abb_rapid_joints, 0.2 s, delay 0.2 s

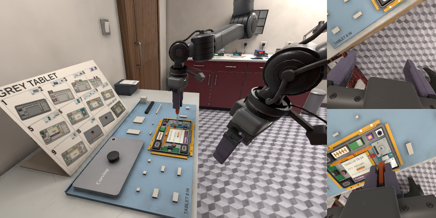R joints -15 5 -45 98 49 -81 19, 243 -59 114, 0 0 -100, -37 -93 0, 16. L joints -57 20 -3 122 -24 -46 -12, 110 213 138, 18 -21 -96, -77 -64 0, 94. Torso joints 727. Base. Camera 254 511 395, 7 -88 -47, -100 -8 -1
T_ROB_R: MoveAbsJ [-14.7,5.4,-45.4,98.0,48.7,-80.9,18.9], vmax, fine, tool0;
T_ROB_R: g_MoveTo 15.6;
T_ROB_L: MoveAbsJ [-57.2,19.5,-3.1,121.8,-23.6,-46.3,-11.7], vmax, fine, tool0;
T_ROB_L: g_MoveTo 93.5;
Set_torso [727.1];
Set_base [0.0,0.0,0.0];

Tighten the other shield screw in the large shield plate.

T_ROB_R: MoveAbsJ [-16.6,-3.2,-40.4,95.1,66.7,-75.7,38.1], vmax, fine, tool0;
T_ROB_R: g_MoveTo 13.9;
Set_base [0.1,0.0,0.0];
